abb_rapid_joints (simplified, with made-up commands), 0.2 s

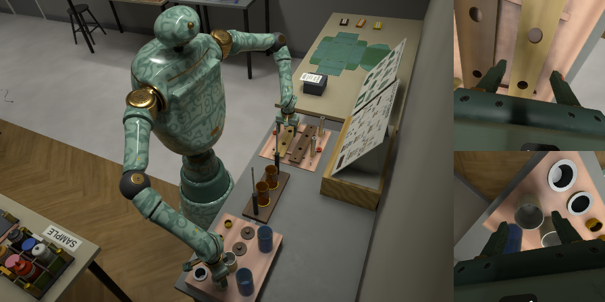R joints 78 56 -107 64 -103 68 -78, 482 -481 150, 0 1 -100, -92 40 0, 74. L joints 65 62 -113 101 76 -55 -14, 327 359 62, -1 -1 -100, -99 -15 1, 76. Torso joints 398. Base. Camera 866 -772 1234, -46 53 -72, 82 56 -11
T_ROB_R: MoveAbsJ [78.2,56.4,-107.2,64.1,-102.9,68.5,-77.9], v10, fine, tool0;
T_ROB_R: g_MoveTo 73.7;
T_ROB_L: MoveAbsJ [64.9,62.4,-112.7,100.9,75.7,-54.9,-14.1], v10, fine, tool0;
T_ROB_L: g_MoveTo 76.0;
Set_torso [397.8];
Set_base [0.0,0.0,0.0];

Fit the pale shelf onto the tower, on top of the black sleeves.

T_ROB_L: MoveAbsJ [64.2,61.8,-112.7,99.7,75.2,-54.1,-14.6], v40, fine, tool0;
